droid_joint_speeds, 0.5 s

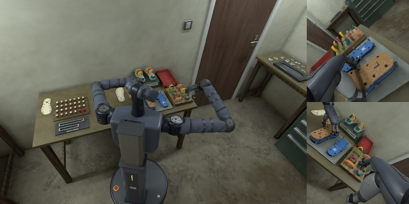R joints 85 83 -65 116 99 -72 -1, 461 -331 169, 0 0 -100, 82 57 0, 82, tips 15 -2 124, 24 95 125, 6 95 125, -10 41 66, -21 39 59. L joints 84 35 -88 102 83 -53 2, 519 15 33, 1 0 -100, -41 91 -1, 66, tips 15 -6 125, 24 -84 125, 6 -88 125, -10 -43 56, -22 -42 51. Torso joints 592. Base. Camera -649 -174 1143, 71 9 -70, 16 -99 4

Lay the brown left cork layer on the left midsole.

[0.00, 0.00, 0.00, 0.00, 0.00, 0.00, 0.00, 0.15, 0.000, 0.000, 0.000, 0.000, 0.000, 0.000, 0.000, 0.000, 0.000, 0.000, 0.000, 0.000, 0.000, 0.000, 0.000, -0.06, 0.00, -0.03, 0.00, -0.10, 0.06, 0.04, 0.47, 0.000, 0.000, 0.000, 0.000, 0.000, 0.000, 0.000, 0.000, 0.000, 0.000, 0.000, 0.000, 0.000, 0.000, 0.000, 0.000, 0.000, 0.000, 0.000]
